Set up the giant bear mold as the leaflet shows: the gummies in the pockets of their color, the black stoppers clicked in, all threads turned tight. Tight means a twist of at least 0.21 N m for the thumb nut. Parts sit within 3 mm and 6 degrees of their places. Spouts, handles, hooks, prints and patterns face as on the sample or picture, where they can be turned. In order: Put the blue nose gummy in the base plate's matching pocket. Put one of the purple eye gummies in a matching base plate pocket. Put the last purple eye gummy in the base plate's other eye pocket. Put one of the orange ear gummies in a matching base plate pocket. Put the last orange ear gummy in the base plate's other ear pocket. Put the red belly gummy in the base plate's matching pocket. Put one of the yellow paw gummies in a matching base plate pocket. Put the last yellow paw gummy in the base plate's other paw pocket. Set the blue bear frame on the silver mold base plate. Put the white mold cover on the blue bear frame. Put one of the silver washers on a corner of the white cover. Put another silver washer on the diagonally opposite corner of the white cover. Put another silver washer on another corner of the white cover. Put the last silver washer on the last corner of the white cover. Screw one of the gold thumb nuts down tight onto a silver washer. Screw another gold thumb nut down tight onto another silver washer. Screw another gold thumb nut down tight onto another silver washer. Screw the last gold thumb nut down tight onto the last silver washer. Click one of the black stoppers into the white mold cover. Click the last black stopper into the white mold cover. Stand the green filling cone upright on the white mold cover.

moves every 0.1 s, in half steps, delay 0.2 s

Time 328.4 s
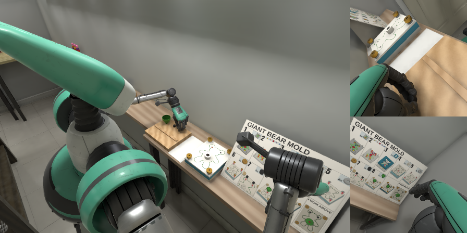C537 R561611315500600500583500555096t515488623i521606624m504606625r487607622l472604602e512626254 L499692476501600500445501584008t515465625i524442626m506442626r490460563l478461557e414639463

L545442452
L566464433
L575484422
L580494421
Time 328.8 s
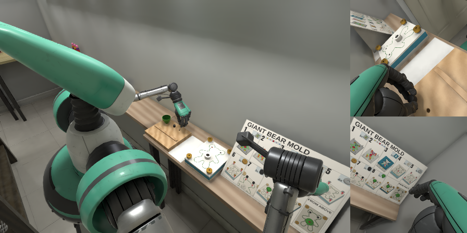C537 R561611315500600500583500555096t515488623i521606624m504606625r487607622l472604602e512626254 L508680467501600500445501584008t515465625i524442626m507442626r490459561l478460555e419638463

L580498421
L578500420
L577498421
L577500421
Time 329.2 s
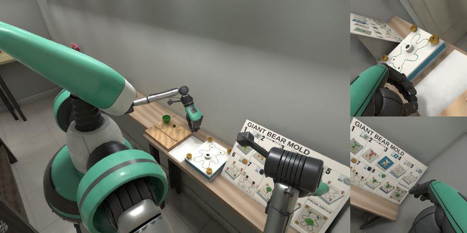C537 R561611315500600500583500555096t515488623i521606624m504606625r487607622l472604602e512626254 L522679453501600500445501584008t515465625i524442626m507442626r490459561l478460555e432640458

L580498421e570492467
L580500421
L577502421
L572506425
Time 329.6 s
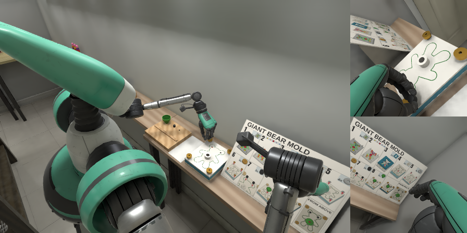C537 R561611315500600500583500555096t515488623i521606624m504606625r487607622l472604602e512626254 L538679437501600500445501584008t515465625i524442626m507442626r490459561l478460555e446639451

L556520442
L536530465
L514526485
hold
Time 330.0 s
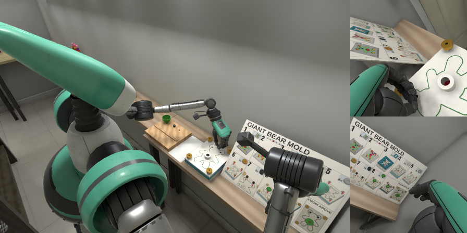C537 R561611315500600500583500555096t515488623i521606624m504606625r487607622l472604602e512626254 L551683423500600500445501584008t515465625i524442626m507442626r490459561l478460555e458637442

hold
L499500501500500500500
L500500500
hold
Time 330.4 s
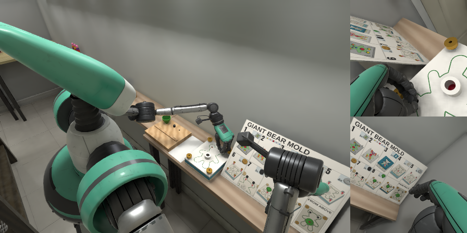C537 R561611315500600500583500555096t515488623i521606624m504606625r487607622l472604602e512626254 L552684423501600500445501584008t515465625i524442626m507442626r490459561l478460555e458637441

hold
L499504501
L496510501
L496514501
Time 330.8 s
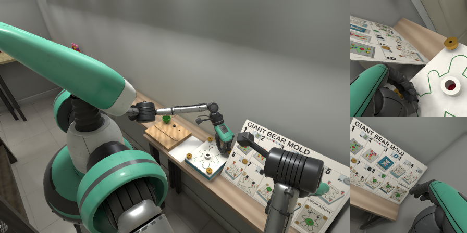C537 R561611315500600500583500555096t515488623i521606624m504606625r487607622l472604602e512626254 L552685422501600500445501584008t515465625i524442626m507442626r490459561l478460555e458637441

L499512501t500494499
L499510501
hold
hold
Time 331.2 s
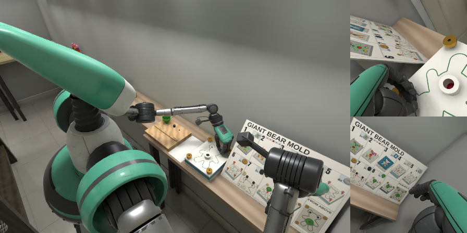C537 R561611315500600500583500555096t515488623i521606624m504606625r487607622l472604602e512626254 L552687423501600500445501584008t515465625i524442626m507442626r490459561l478460555e458638441

hold
hold
Lt500497499i500501500m500503499
Lt500501500i500501500m500501500
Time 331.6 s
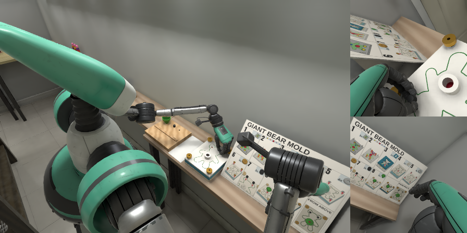C537 R561611315500600500583500555096t515488623i521606624m504606625r487607622l472604602e512626254 L552687423501600500445501584008t515465625i524442626m507442626r490459561l478460555e458638441

Li500499500m500499500
Lt500502500i500498500m500498500
Lt500502500i500497500m500498500
Lt500503500i500497500m500497500
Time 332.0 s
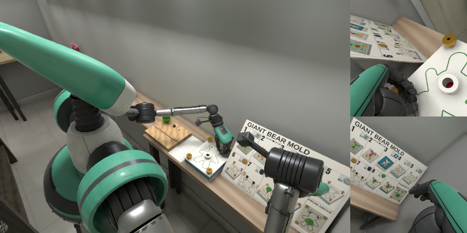C537 R561611315500600500583500555096t515488623i521606624m504606625r487607622l472604602e512626254 L552687423501600500445501584011t515467625i524441626m507440626r490459561l478460555e458638441

L500500500t500504499i500496499m500496499r500500502l500500502
Lm500496499
Lt500501499i500499500m500498499r500500503
Lm500501500l500500502
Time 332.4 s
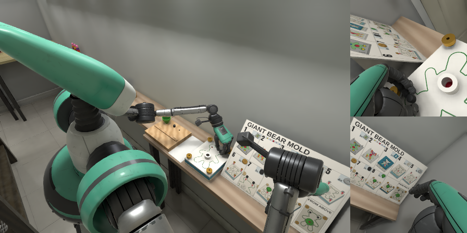C537 R561611315500600500583500555096t515488623i521606624m504606625r487607622l472604602e512626254 L551687423501600500445501584019t515470625i524437625m507436625r490459562l478460556e458638441

L500490500m500501500r500500502
L501474499r500500502
L503470500l500500501
Lr500501501
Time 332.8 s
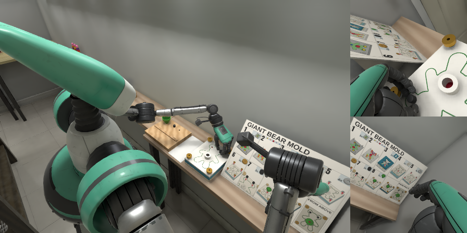C537 R561611315500600500583500555096t515488623i521606624m504606625r487607622l472604602e512626254 L552685423501600500445501584018t515470624i524437626m507436625r490459565l478460558e458638441

Lr500501501
Ll501501501
hold
Lt500498500i500504500m500503500
Lt500496500i500506500m500505500
Li500506500m500505500
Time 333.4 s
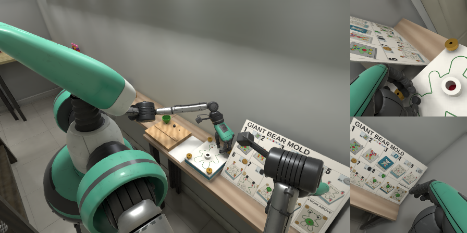C537 R561611315500600500583500555096t515488623i521606624m504606625r487607622l472604602e512626254 L552683423501600500445501584018t515470624i524438626m507437625r490460566l479461559e458637441

Lt500496500i500506500m500505500
Lt500496500i500506500m500505500
Li500506499m500505500
Lt500496500m500505500
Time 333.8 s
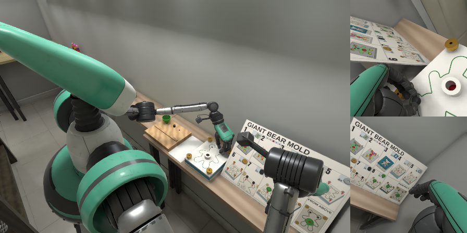C537 R561611315500600500583500555096t515488623i521606624m504606625r487607622l472604602e512626254 L552683423501600500445501584006t515465624i524445626m507443625r490460566l479461559e458637441

Lt500496500m500505500
Lt500496500i500501500
L500506500t500496500
L500512500i500499500
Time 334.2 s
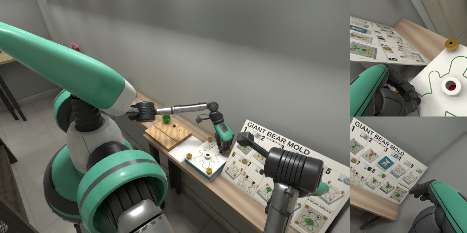C537 R561611315500600500583500555096t515488623i521606624m504606625r487607622l472604602e512626254 L552683423501600500445501584000t515461624i524449625m507449626r490460566l479461559e458637441

L500518500t500495498i499502499m499503498r500500499
L499522501t500494498i499503499r500500497l500500497
L499526501t501488495i498506498m499504498
L499532501t502481492i497509496m500507497r500500497
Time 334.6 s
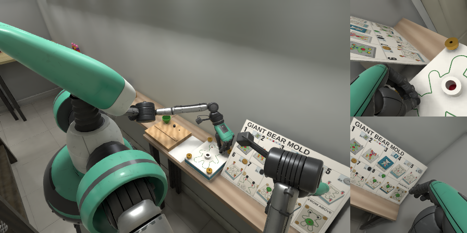C537 R561611315500600500583500555096t515488623i521606624m504606625r487607622l472604602e512626254 L552685422501600500445501584000t515459624i524449625m506452624r490460566l479461559e458637441

L499538501t502480492i497510496m500508497r500500497l501499498
L499544501r500500497l501499498
L497546503r500500497l501499498
Lr500500497l500500498
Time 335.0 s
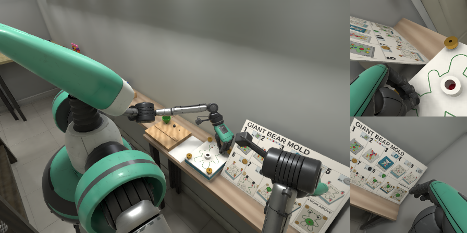C537 R560611315500600500583500555096t515488623i521606624m504606625r487607622l472604602e512626254 L552685422502600500445502584000t515458624i524450625m507453623r490460561l479460555e458637440

hold
Lr500499497l500500498
hold
L497534503
L497512503r499499499l500499499
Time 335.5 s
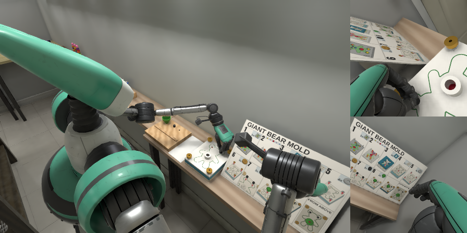C537 R560611315500600500583500555096t515488623i521606624m504606625r487607622l472604602e512626254 L552685422503600500445501584000t515458624i524450625m507453623r491459557l479460552e458638440

L494486505498496504500
L488454511499492501500
L470438529500484500500t501484493i498508496m498506497r500499500e462494545
L442450555500476500500t500495497i499499499m499498499r500500502l500500501
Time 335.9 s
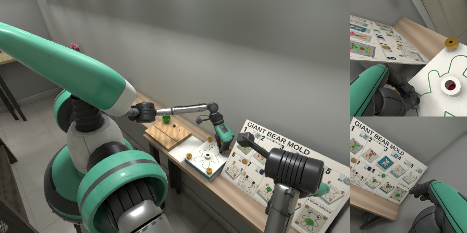C537 R561611315500600500583500555096t515488623i521606624m504606625r487607622l472604602e512626254 L552682423501600500443500582000t516457624i523450625m508453624r490459557l478459552e457638443

L421476576499472501500t499508500i501489500m500488501r500501505l501502506
L416494586497472500500t499513501i500487501m499483502r500503506l500502504
L417500587499474501500i500489501m499486502r500501507l500501503
L416502586500474500500t499508501l500500502
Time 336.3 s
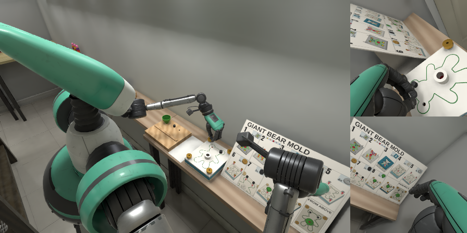C537 R560611315500600500583500555096t515488623i521606624m504606625r487607622l472604602e512626254 L538675437501600500429501571005t516463623i524442625m507443625r490460561l479460556e440640454

L416500586500474500500i500498500r500499503
L414500584500474500500
L416500586499474501500l500500502
L416502586500474503500
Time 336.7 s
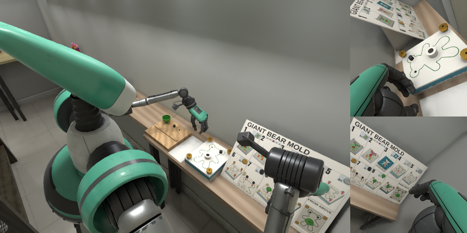C537 R561611315500600500583500555096t515488623i521606624m504606625r487607622l472604602e512626254 L521675454502600500418502557019t515470624i524436626m506436626r490460566l478460558e420640461

L417502584500474503500
L416506583500472500500e411466515
L420518579500472500500
L426534574500470500500
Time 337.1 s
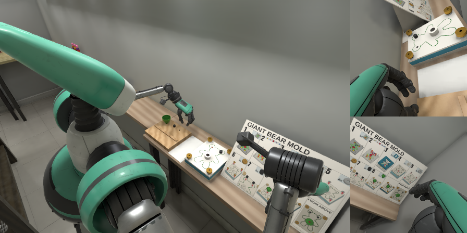C537 R561611315500600500583500555096t515488623i521606624m504606625r487607622l472604602e512626254 L504676472501600499408501540020t515471624i524436626m506436626r490460566l478461559e401636465

L443552559499474501500
L465562536500478500500
L485552516501486501500
L496528504
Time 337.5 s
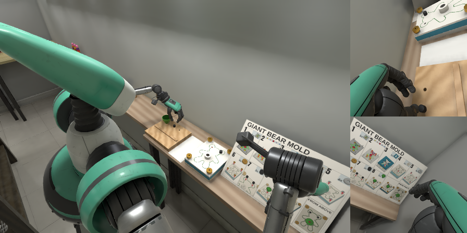C537 R561611315500600500583500555096t515488623i521606624m504606625r487607622l472604602e512626254 L492685484501600499403502522020t515471624i524436626m506436626r490460566l478461559e390632464

hold
hold
hold
hold
L500510500
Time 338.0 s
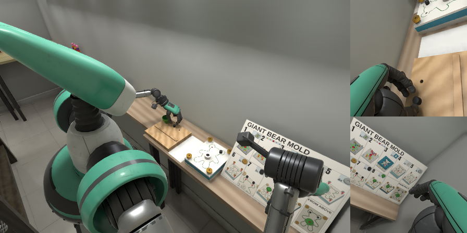C537 R561611315500600500583500555096t515488623i521606624m504606625r487607622l472604602e512626254 L491688484501600500402501520020t515471624i524436626m506436626r490460566l478461559e389633464

L500518500
L500526500
L500522500
L500516500
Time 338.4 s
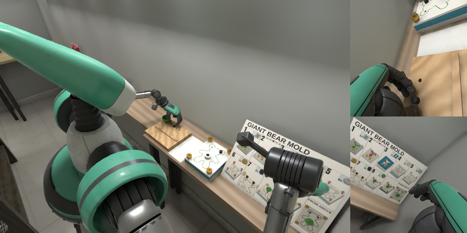C537 R561611315500600500583500555096t515488623i521606624m504606625r487607622l472604602e512626254 L492691484501600500402501520020t515471624i524436626m506436626r490460566l478461559e390634463

hold
hold
Lt500497500i500504500m500503500
Lt500495500i500506500m500506500
hold
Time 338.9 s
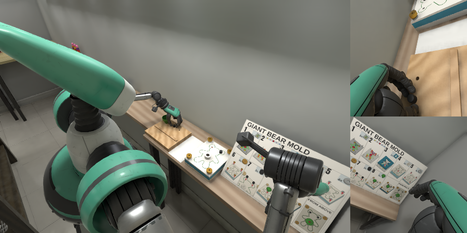C537 R561611315500600500583500555096t515488623i521606624m504606625r487607622l472604602e512626254 L492693484501600500402501520020t515471624i524436626m506436626r490460566l478461559e390635463

Lt500495500i500507500m500506500
Lt500495500i500506500m500506500
Lt500499500i500502500m500506500
Lt500495498i499503498m500502498
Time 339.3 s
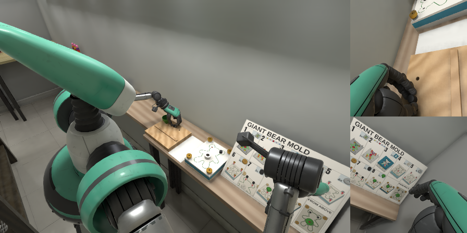C537 R561611315500600500583500555096t515488623i521606624m504606625r487607622l472604602e512626254 L492693484501600500402501520010t515467625i524442626m506442626r490460566l478461559e390635463

Lt501494498i499503498r500499498l501500498
L499500499r500500497
L499488499l501500497
L501474499r500500497
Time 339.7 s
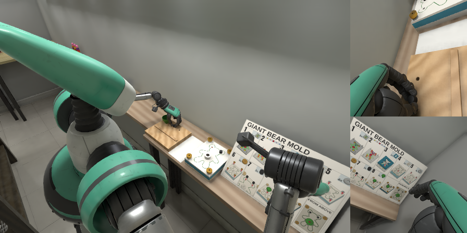C537 R561611315500600500583500555096t515488623i521606624m504606625r487607622l472604602e512626254 L492693484501600500402501520008t515467625i524443626m506443625r490459565l479460558e390635463

L510450491
L523434477
L544442456
L562462437
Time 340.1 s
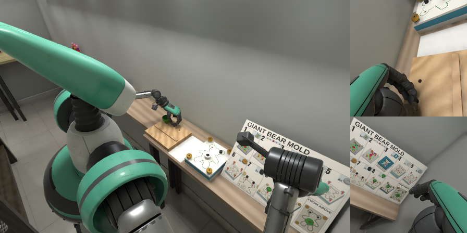C537 R561611315500600500583500555096t515488623i521606624m504606625r487607622l472604602e512626254 L493685482501600500402501520008t515466625i524443626m506443625r490460562l479460556e390633464

L575482425r500499499l500499499
L578492422
L578498422
L575498422
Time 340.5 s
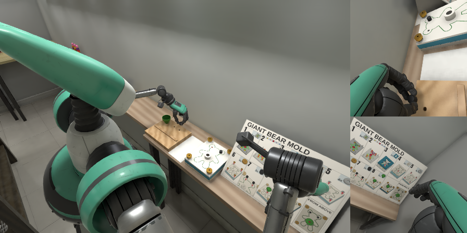C537 R561611315500600500583500555096t515488623i521606624m504606625r487607622l472604602e512626254 L505680470500600500402500520008t515466625i524443626m506443625r490459561l479460555e401638464

L575500422
L575500422
L577500424
L577498424
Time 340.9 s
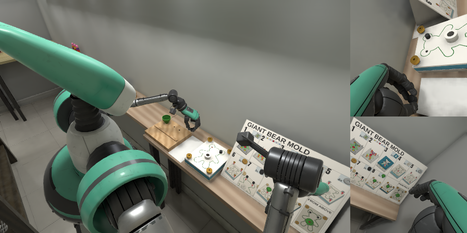C537 R561611315500600500583500555096t515488623i521606624m504606625r487607622l472604602e512626254 L521680454500600500402500520008t515466625i524443626m506443625r490459561l479459555e416644460

L574502424
L571506426
L553520445
L533532468
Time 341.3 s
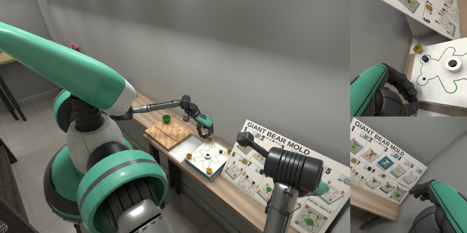C537 R561611315500600500583500555096t515488623i521606624m504606625r487607622l472604602e512626254 L536680439500600500402500520008t515466625i524443626m506443625r490459561l479459555e432647453

L513526488
hold
L500500500
hold
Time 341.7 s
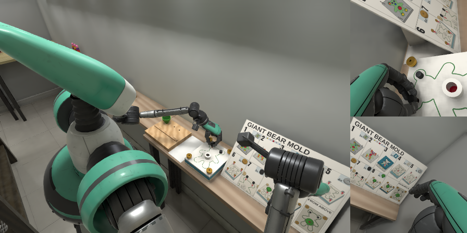C537 R561611315500600500583500555096t515488623i521606624m504606625r487607622l472604602e512626254 L542684433500600500402500520008t515466625i524443626m506443625r490459561l479459555e436648450

hold
L500504500
L501510501
L501514501
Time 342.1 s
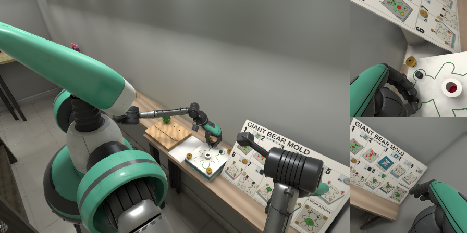C537 R561611315500600500583500555096t515488623i521606624m504606625r487607622l472604602e512626254 L542685433501600500402501520008t515466625i524443626m506443625r490459561l479459555e436648450

L500512500
L499508499
hold
hold
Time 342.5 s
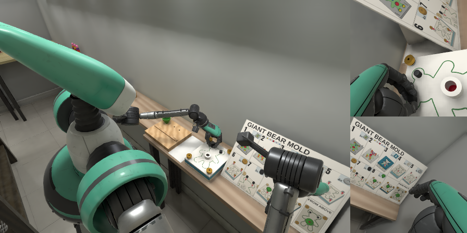C537 R561611315500600500583500555096t515488623i521606624m504606625r487607622l472604602e512626254 L542687433501600500402501520007t515465624i524443625m506443625r490459561l479459555e436649449

hold
Lt500497500i499502500m500501500
Lt500499500i500501500m500501500
Lt500501500i500499500m500499500
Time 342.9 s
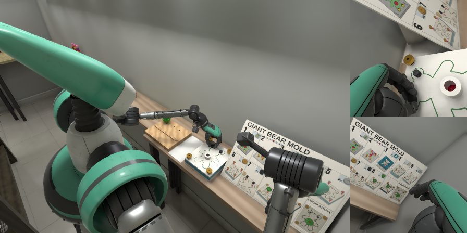C537 R561611315500600500583500555096t515488623i521606624m504606625r487607622l472604602e512626254 L542687433501600500402501520008t515466625i524443626m506443625r490459561l479459555e436649449

Lt500502500i500498500m500498500
Li500497500m500497500
Lt500503500i500497500m500497500
Li500496500m500496500r500500501
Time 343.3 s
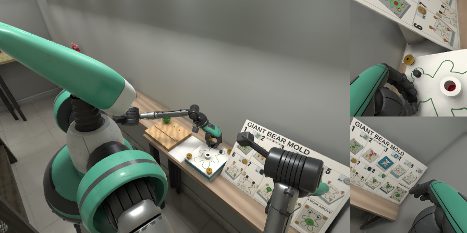C537 R561611315500600500583500555096t515488623i521606624m504606625r487607622l472604602e512626254 L542687433501600500402501520012t515468625i524441626m506441625r490459561l479459555e436649449

Lr500500502l500500502
hold
Lt500500499r500500502
Li499500499r500500502l500500502
hold
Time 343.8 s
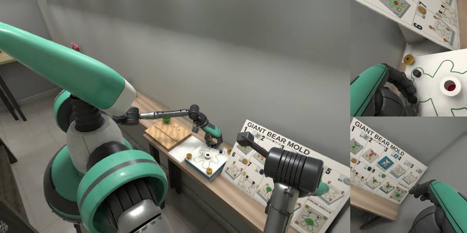C537 R561611315500600500583500555096t515488623i521606624m504606625r487607622l472604602e512626254 L542687433501600500402501520018t515470624i524437626m506437625r490459563l479460557e436649449

L500490500r500500502
L499476501l500501501
L499472501r500501501
L499482501r500501501
Ll501501501
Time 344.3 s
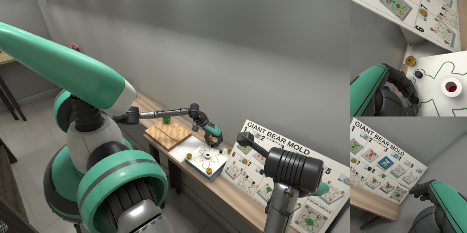C537 R561611315500600500583500555096t515488623i521606624m504606625r487607622l472604602e512626254 L542684433501600500402501520018t515470624i523437625m506437625r490459565l478460559e436648450

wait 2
Lt500496500i500504500m500505500
hold
Lm500505500
Lt500496500i500504500m500505500
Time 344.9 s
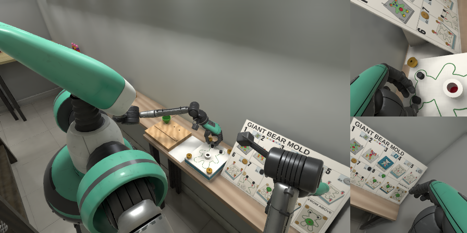C537 R561611315500600500583500555096t515488623i521606624m504606625r487607622l472604602e512626254 L542683433501600500402501520014t515469624i523439625m506439625r490460566l479461560e436648450

Li500504500m500505500
Lt500497500i500504500m500505500
Lt500496500i500504500m500505500
Li500504500
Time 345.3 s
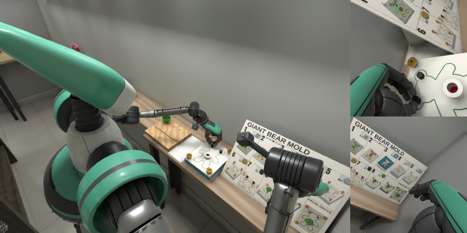C537 R561611315500600500583500555096t515488623i521606624m504606625r487607622l472604602e512626254 L542683433501600500402501520004t515464624i524444625m506445626r490460566l479461560e436648450

Lt500496500i500504500
Lt500496500i500503500
L499502499t500496500i500502500
L499510499t500497499m500502499
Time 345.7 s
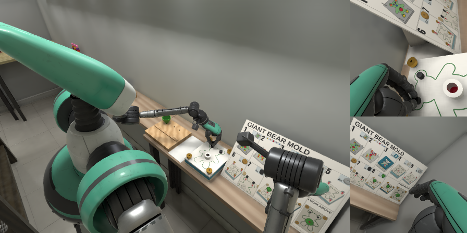C537 R561611315500600500583500555096t515488623i521606624m504606625r487607622l472604602e512626254 L542683433501600500402501520000t515460624i524448625m506449626r490460566l479461560e436648450

L500516500t501490496i499505498m500505497r500500498l500499498
L500518500t501490496i498506498m500505497r500500497l501500497
L499524501t500497499i499503499m500501500e496500501
L499530501t501490497i499505498m499505499r500500497l500500497
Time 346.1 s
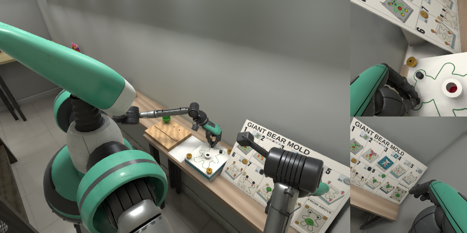C537 R561611315500600500583500555096t515488623i521606624m504606625r487607622l472604602e512626254 L542684433501600500402501520000t515458624i524450625m506451624r490460564l479461558e436648450

L499536501t502482493i498509496m499508497r500500497
L497544500t502479491i497509496m499509496l500500498
L497546503r500500497l500499498
L497546503498500504500l501499498
